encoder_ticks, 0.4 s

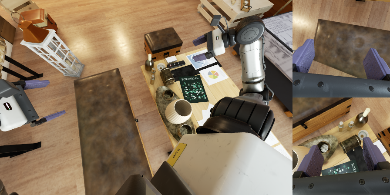R joints -36 47 74 134 99 -88 148, 268 -490 412, 66 33 -68, 59 -78 19, 76. L joints 65 30 -37 110 90 -92 130, 496 80 478, 9 -67 -73, -84 35 -42, 94. Torso joints 46. Camera 197 -42 770, 24 -27 -93, -75 -66 0
1636,2588,2895,3571,3172,1048,3733,76,2790,2386,1623,3304,3074,1006,3524,94,46

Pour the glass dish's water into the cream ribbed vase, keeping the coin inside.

1639,2663,2712,3439,3093,1118,3717,30,2790,2386,1623,3303,3074,1006,3524,94,46
